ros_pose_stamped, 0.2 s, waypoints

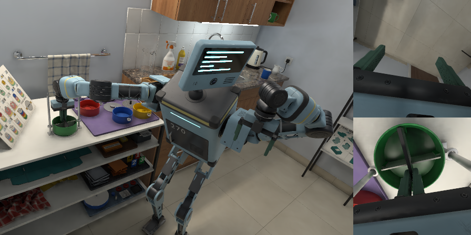R 371 -645 69, 0 1 -100, 96 -30 0, 5. L 305 341 425, 0 0 -100, 0 100 0, 110. Base. Camera 1134 427 921, -78 -38 -50, -53 82 20
right_pose: {position: {x: 0.3714, y: -0.6447, z: 0.0692}, orientation: {x: -0.805, y: -0.593, z: -0.001, w: 0.003}}
right_gripper: {position: 0.0049}
left_pose: {position: {x: 0.3047, y: 0.3413, z: 0.4255}, orientation: {x: 0.000, y: -1.000, z: 0.000, w: 0.001}}
left_gripper: {position: 0.1100}
base: {forward: 0.0000, left: 0.0000, turn_left: 0.000}

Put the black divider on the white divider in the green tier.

right_pose: {position: {x: 0.3713, y: -0.6443, z: 0.0647}, orientation: {x: -0.805, y: -0.594, z: -0.001, w: 0.003}}
right_gripper: {position: 0.0000}
left_pose: {position: {x: 0.3047, y: 0.3415, z: 0.4254}, orientation: {x: 0.000, y: -1.000, z: 0.000, w: 0.001}}
base: {forward: 0.0002, left: 0.0001, turn_left: 0.000}
